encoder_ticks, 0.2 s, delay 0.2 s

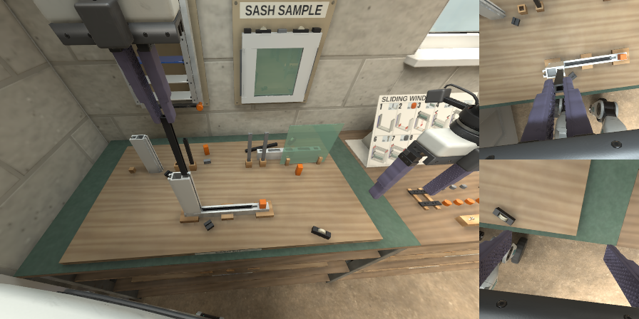R joints 107 63 -99 105 99 -94 27, 441 -329 231, 0 0 -100, 24 -97 0, 128. L joints 132 45 -95 108 -62 102 -101, 391 196 408, 15 4 -99, 24 -97 0, 13. Torso joints 359. Base. Head 10 46. Camera 149 14 569, 69 12 -72, 18 -98 0
3268,2770,917,3238,3171,982,2352,128,3555,2555,968,3276,1344,3213,896,13,359,0,0,2048,2163,2569

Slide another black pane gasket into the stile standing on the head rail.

3268,2770,917,3238,3171,982,2352,128,3545,2564,965,3293,1335,3203,901,0,359,0,0,2048,2161,2569
